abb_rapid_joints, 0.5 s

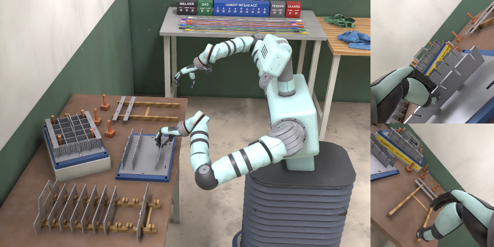R joints 55 101 -28 128 92 -74 76, 496 -321 168, 14 0 -99, 99 0 14, 52, tips 13 7 105, 18 72 105, 3 72 105. L joints 72 36 -58 115 50 -116 114, 566 39 69, 39 3 -92, -92 2 -39, 0, tips 13 -33 104, 17 -44 105, 4 -44 105. Torso joints 178. Base. Camera 353 1553 1105, 6 -85 -52, -100 -8 0
T_ROB_R: MoveAbsJ [54.5,100.8,-28.1,127.7,92.3,-74.5,76.3], vmax, fine, tool0;
T_ROB_R: g_MoveTo 52.4;
T_ROB_R: Set_thumb [12.7,7.1,104.6];
T_ROB_R: Set_index [17.6,72.0,105.3];
T_ROB_R: Set_middle [3.4,72.1,105.2];
T_ROB_L: MoveAbsJ [72.4,35.8,-57.5,114.5,50.4,-115.8,113.7], vmax, fine, tool0;
T_ROB_L: g_MoveTo 0.0;
T_ROB_L: Set_thumb [13.0,-32.8,103.7];
T_ROB_L: Set_index [17.4,-43.6,104.7];
T_ROB_L: Set_middle [3.5,-43.9,105.0];
Set_torso [178.3];
Set_base [0.0,0.0,0.0];

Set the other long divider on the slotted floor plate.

T_ROB_R: MoveAbsJ [54.5,100.9,-28.0,127.9,92.3,-74.4,76.4], vmax, fine, tool0;
T_ROB_R: g_MoveTo 52.3;
T_ROB_R: Set_thumb [12.8,7.1,104.6];
T_ROB_R: Set_index [17.6,72.1,105.3];
T_ROB_R: Set_middle [3.4,71.9,105.1];
T_ROB_L: MoveAbsJ [76.7,34.3,-52.0,103.4,68.7,-114.9,106.1], vmax, fine, tool0;
T_ROB_L: Set_thumb [14.0,-44.3,99.2];
T_ROB_L: Set_index [16.8,-36.7,101.7];
T_ROB_L: Set_middle [3.8,-40.0,102.7];
Set_base [0.0,0.2,0.0];
